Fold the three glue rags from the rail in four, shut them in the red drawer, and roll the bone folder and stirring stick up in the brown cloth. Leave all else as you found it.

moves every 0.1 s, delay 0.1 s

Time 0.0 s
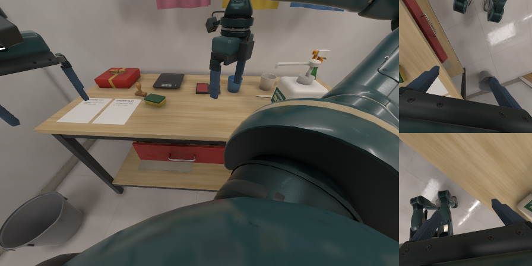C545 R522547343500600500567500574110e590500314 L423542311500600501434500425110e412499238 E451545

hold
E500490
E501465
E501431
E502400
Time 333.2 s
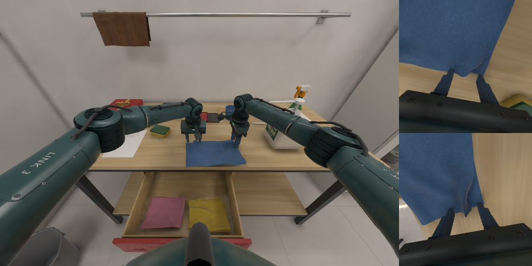C538 R546612374500600500496500600051e580556307 L495613379500597524400500498050e446546312 E500538

R500485500 L500486501
R500481500500499500500 L500482500
R500483500500496500500 L500483500e498488501
R500488500500492499500 L500487499e499490500
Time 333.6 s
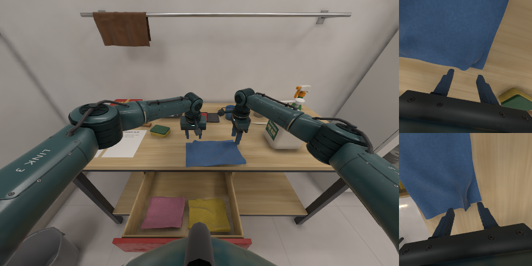C538 R546606374500600500494500600051e581553307 L495606379500597524400500498050e445542312 E500538

R499491501500487499500e500491501 L501491498e498492501
R498494500500483500500 L501492496
R498493501500482500500 L502492494499500500500
R498495500500482500500 L502494492
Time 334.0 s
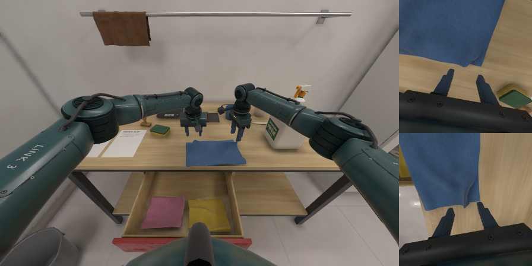C538 R546602374500600500472500596051e580550308 L495602378500597523400500498050e444539312 E500538

R497494500501482500500 L503494490
R497495500501482500500 L503494489
R496495500501482499500 L504495487
R495496500500482499500 L505496485499501500500
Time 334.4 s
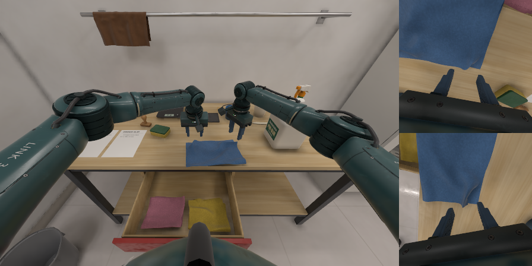C538 R545600374500600502448499586051e580549308 L497600373500597523400500498050e441537311 E500538

R494496500500482499500 L505495483
R494496500500483500500 L505495482
R494497500501483500500 L505497480
R494497500501482500500 L507498478499500500500
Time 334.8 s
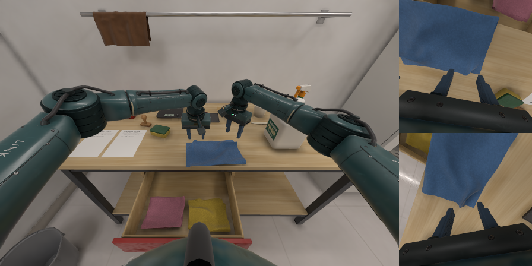C538 R542598374501600502428499570051e579548308 L499598366500597522400500499050e438535311 E500538

R493498500501482500500 L507498477e496492499
R492498500500482500500 L507497476
R492499500500482500500 L508498475
R492499500500483499500 L508499474499501500500
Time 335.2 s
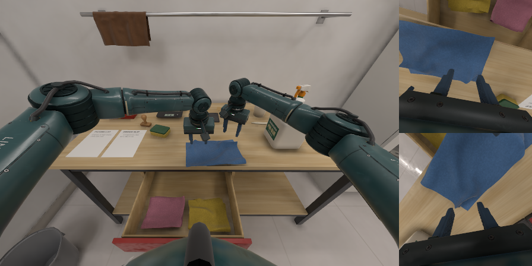C538 R539597374500600503412499548051e577548309 L502597356500598522400500499050e436532311 E500538

R493500500501486499500 L507499478
R495500500501490500500 L505499484
R497500500500495500500 L503500491
hold
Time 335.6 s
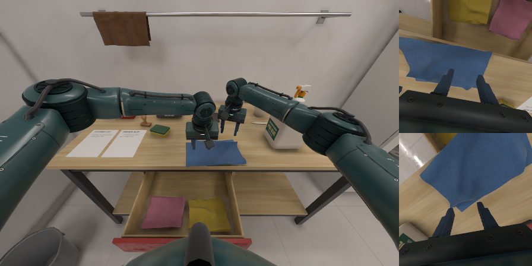C538 R537597374500600504406499534051e576548309 L504597348500598521400500500050e435531310 E500538

hold
hold
R496503500500496500505 L504503500500499500505
R490506500500493500500 L508506500500498500500
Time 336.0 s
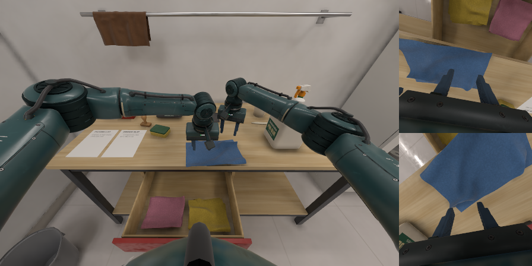C538 R536597374501600503405499532055e575548309 L505597348500598521400500499054e436531311 E500538

R483510500499489500500 L514510499500497500500
R479512500499486500500 L518512499500496500500
R476513500499484501500 L519513499501496500500
R476512501499484500500e477501503 L519513500501496500500e522505502
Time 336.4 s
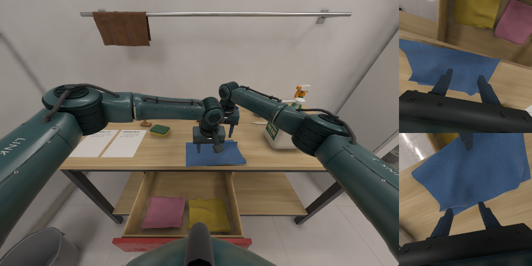C538 R528602374500600502401499514056e568550310 L511602348499598521400500494055e443534311 E500538

R476512500499484500500 L519513499501496500500
R477512500499484500500 L519513499501496500500
R482511500499487500500 L516511499500497499500
R487508500499490500500 L512508500500498499500
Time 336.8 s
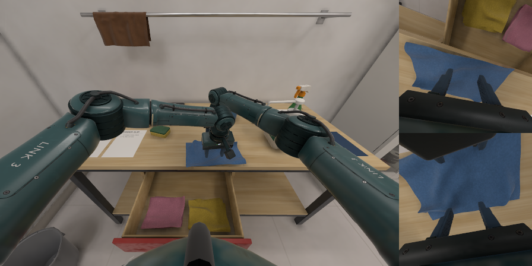C538 R519607375500600500400500492056e558551311 L519607348497598522401500489055e451537311 E500538

R493504500 L506504500
hold
hold
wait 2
R500504501 L500504500
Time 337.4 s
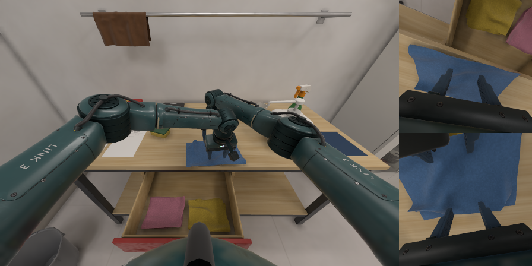C538 R517608375500600500401500488056e556551311 L520608348498598522401500488055e453538311 E500538

R500509501 L500508500501499501500
R500512500 L500511500
R500512500 L500511500
R500512500 L500510500
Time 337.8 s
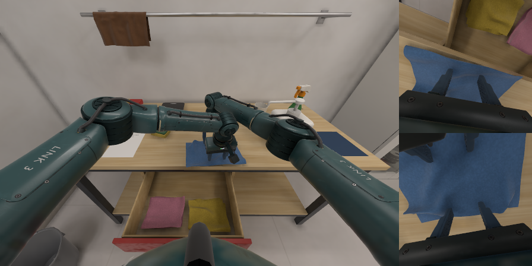C538 R517612375500600500401500488056e555553310 L520612348497597523401500487055e454540311 E500538

R500511500 L500509500
R500506500501500500500e501499501 L500506500
R500502500 L500502500
hold
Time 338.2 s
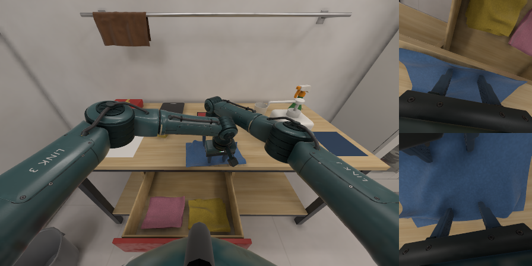C538 R517616375500600500401500488056e555554310 L520615348497597523401500487055e454542311 E500538

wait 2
L500500500
R500502500 L500502500
R500504500 L500503501
R500505500 L500504501
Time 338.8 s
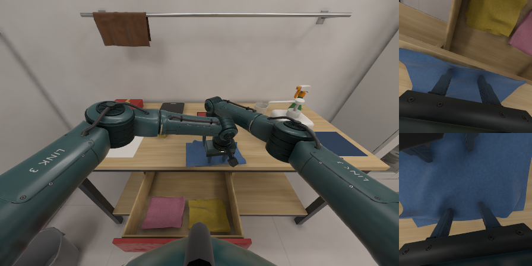C538 R517616375500600501401500488056e555554310 L520615348497597523401500487055e454542311 E500538

R500505500 L500505501
L500506501
R500506500
hold
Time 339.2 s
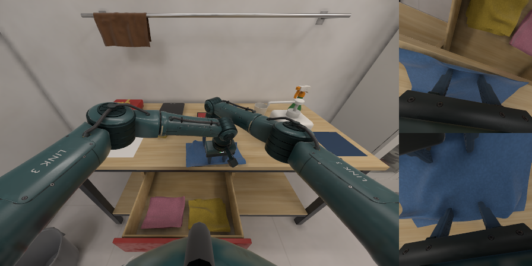C538 R517616376500600501401500488056e555554311 L521616348497597523401500487055e454543312 E500538

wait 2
R500505500499500500495 L499505501500500500495
hold
R500505500499500500495
L500505500499500501495
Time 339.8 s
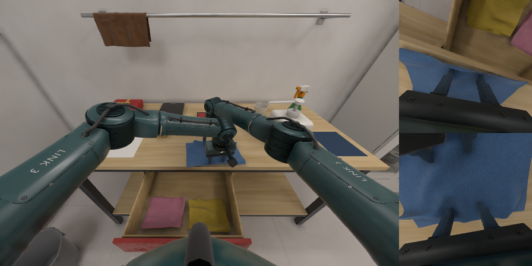C538 R517616375500600501401500488047e554554311 L520616348498597523401501487050e454543311 E500538

R500505500499500500495
L499505500500500501495
R500505500500500500495 L499505500
L499505500500500501495
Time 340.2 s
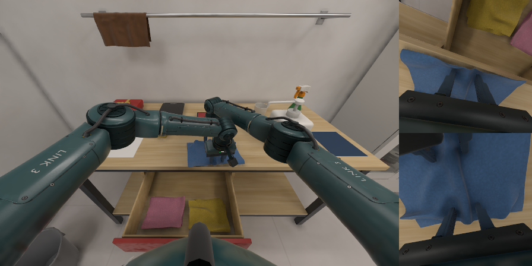C538 R517616376500600501401500488037e554554311 L521616348497597523401500487041e454543311 E500538

R500506499499500500495
L499506500499500500495
R501505499499500500495
L499505500499500501495
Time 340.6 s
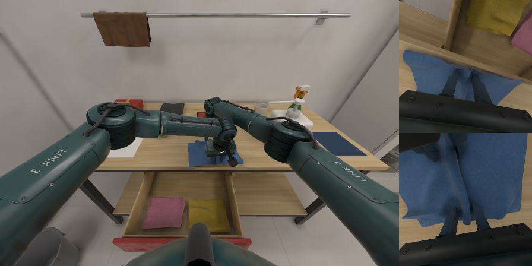C538 R517616376500600501401500488028e554554311 L521616349498597523401501487031e454543311 E500538

R500506500499500500495
L499506500500500501495
R500506499499500500495
R500505499 L498505500499500500495
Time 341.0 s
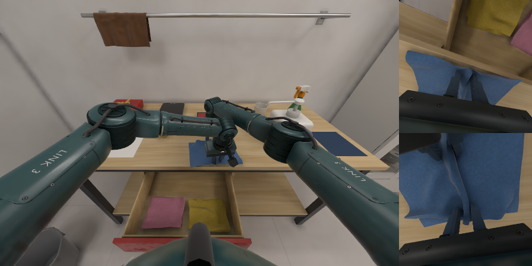C538 R517616376500600501401500487019e554554311 L521616349497597523401500487022e454543311 E500538

R501505499500500500495
L499506500499500501495
R501506500499500500495 L499506500500500501500
L499505500500500500496
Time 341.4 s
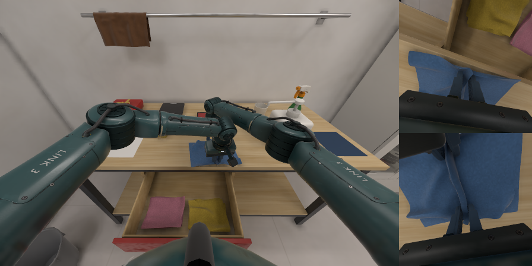C538 R517616376500600501401500487011e554554311 L521616349497597523401500487013e454543311 E500538

R500506500499500500497
L499506500499501501497
R500505499499500500497
L500505500500500500497
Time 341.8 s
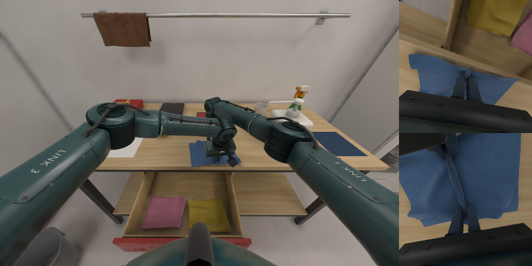C538 R517616376500600501401500487009e554554311 L520616349497597523401500487006e454543311 E500538

hold
R500506500 L500506500
hold
hold
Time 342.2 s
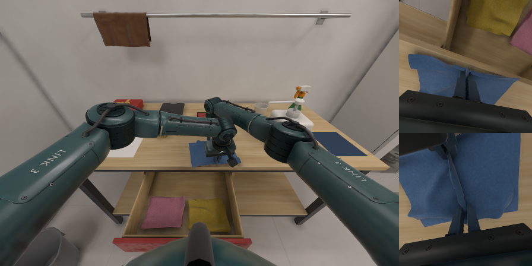C538 R517616376500600501401500487009e554554311 L520616349497597523401500487003e454543311 E500538

L500505500499500500504
hold
L500506500
R501505500
hold
hold
R500506500 L500505500
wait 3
R500503500500500500497 L501503500
R500500500 L501500500
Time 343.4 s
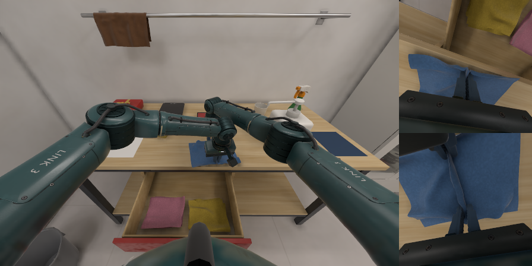C538 R517616376500600501401500487009e554554311 L520616349497597523401500487003e454543311 E500538

R501496500 L500496500
R501491500 L500491500
R500488500500500500497 L500488499500501501500
R500488499 L500488499
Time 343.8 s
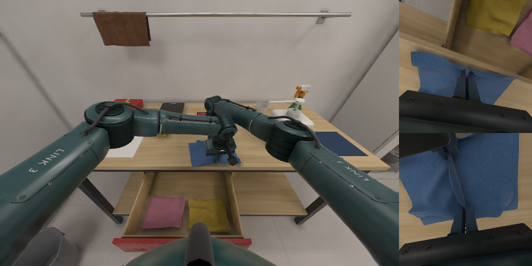C538 R517613375500600501401500487003e555553311 L520613348497597523401500487003e453541311 E500538

R500489500499500500500 L500488500
R500489500499501500504 L500489500499500500500
R499490500 L500491500
R500493500 L500494500
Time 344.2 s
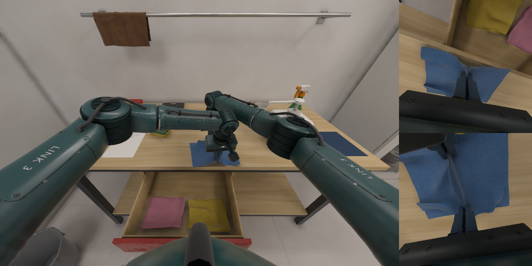C538 R517609375500600500401500488003e555551311 L520608348497598522401499488003e453539311 E500538

L500496500
R500499500
L500500500
hold
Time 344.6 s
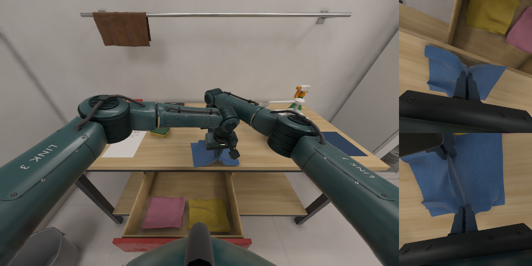C538 R517607375500600500401500488003e555550311 L520607348497598522401499488003e453538311 E500538

hold
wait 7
L500501500
hold
hold
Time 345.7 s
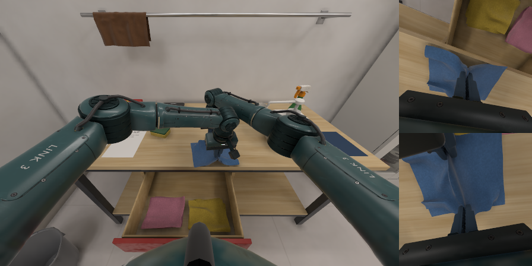C538 R517607375500600500401500488003e555550311 L520607348497598522401499488003e453539311 E500538

R500498500 L500498499
R500495499 L500495499
R500491498 L500490498
R500487498 L500487497
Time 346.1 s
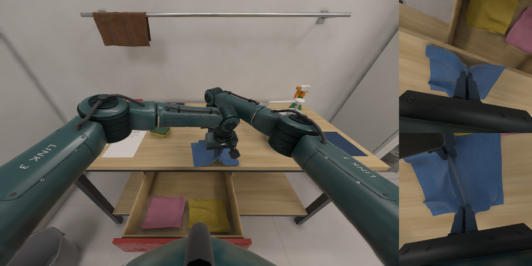C538 R517605374500600500401500488003e556550311 L520605348497597522401499488003e453538311 E500538

R500485497 L500485496
R500484497 L500485497
R501485497 L500484497
R500485497500499500500 L501484496e497488498
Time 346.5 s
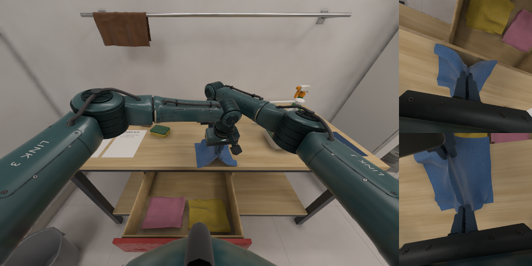C538 R517599373500600500401500488003e559547311 L520599346497597522401499488003e452534311 E500538

R500484497 L500485496
R500484497 L500485497500500500500
R500485497 L500484497
R500485497 L500484496
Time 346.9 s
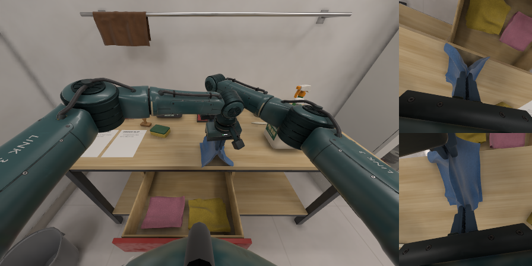C538 R517592372500600500401500487003e560544311 L520592345497597522401500488003e451530310 E500538

R500484497 L500485496
R500484497e504489500 L500485497e499495499
R500487497501500500500 L500487497e498491498
R500490498 L500489497
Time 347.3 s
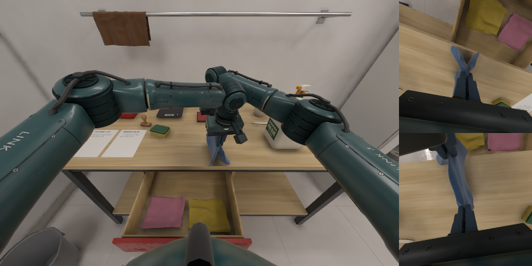C538 R517586370500600500401500487003e562540311 L520586343497597522401500488003e450527310 E500538

R500494499 L500493498
hold
hold
hold
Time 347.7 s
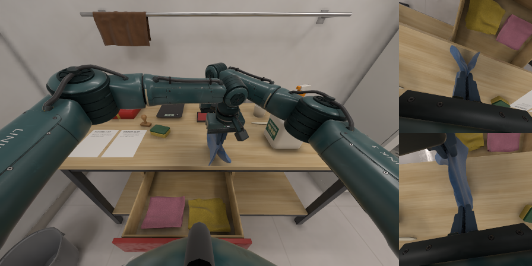C538 R517584370500600500401500487003e562539311 L520584343497597522401500488003e450525310 E500538

hold
hold
hold
hold
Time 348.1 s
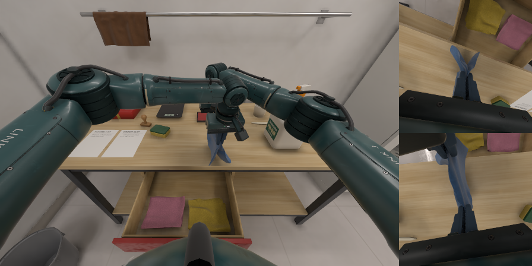C538 R517584370500600500401500487003e562539311 L520584343497597522401500488003e450525310 E500538

hold
hold
hold
hold
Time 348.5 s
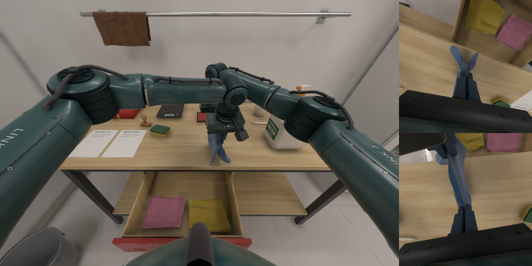C538 R517584370500600500401500487003e562539311 L520584343497597522401500488003e450525310 E500538

hold
hold
hold
hold
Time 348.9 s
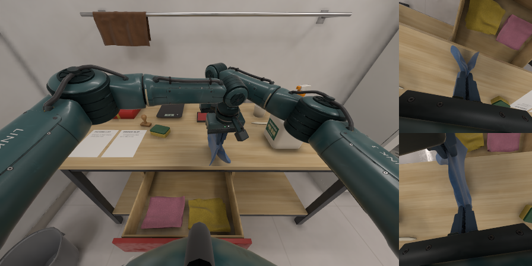C538 R517584370500600500401500487003e562539311 L520584343497597522401500488003e450525310 E500538

hold
hold
hold
hold
hold
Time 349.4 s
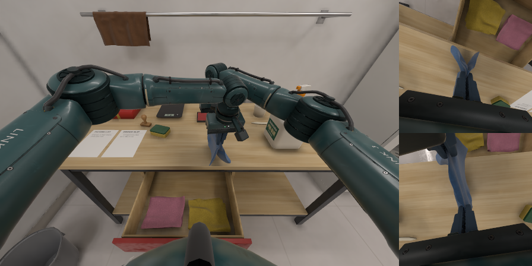C538 R517584370500600500401500487003e562539311 L520584343497597522401500488003e450525310 E500538

hold
R500498498500504500500 L497500498500503500500
R500496495500508501500 L494501495500508500500
R500494492501512501500 L489502492501513500500
R500494489501515502500 L486502490501516501500
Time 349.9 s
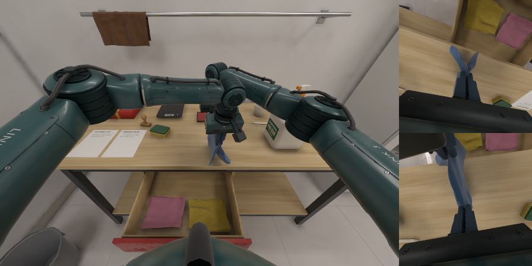C538 R517583369499600501400499495003e565539311 L519584342499597523400500495003e446525310 E500538

R500495488501518502500 L483502489501517501500
R499496487501518502500 L482502490501517502500
R498497486501518502500 L481502490501517502500
R497498485502518503500 L479501490502517503500
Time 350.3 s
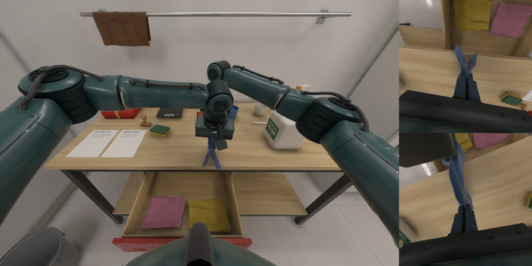C538 R517581364497600503402497520003e572540310 L511585337503597525402497520003e435525309 E500538

R494499485503517503500 L478500490503518503500e474496495
R491499485503517503500 L476501491503518503500e472494493
R490499484502518503500 L476501492502517503500e472498493
R489500484502518504500 L475501493502517504500e472499492
